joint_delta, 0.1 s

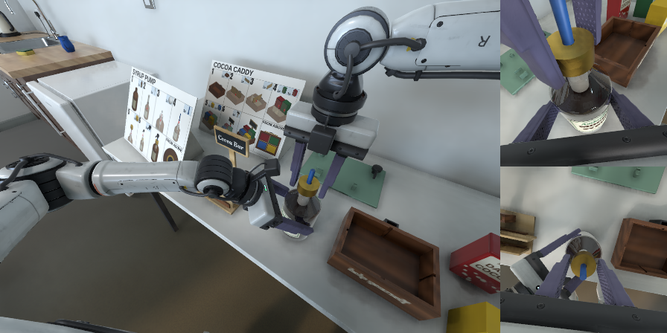R joints 118 22 -106 99 -65 82 93, 422 -65 184, 0 0 -100, -37 -93 0, 52. L joints 67 36 -84 117 -118 43 10, 424 -69 72, 23 -72 -66, -95 -30 0, 88. Torso joints 318. Camera 150 14 491, 70 12 -70, 17 -99 0

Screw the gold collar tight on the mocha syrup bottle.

R471510536501477524255499 L499500500500500499500490
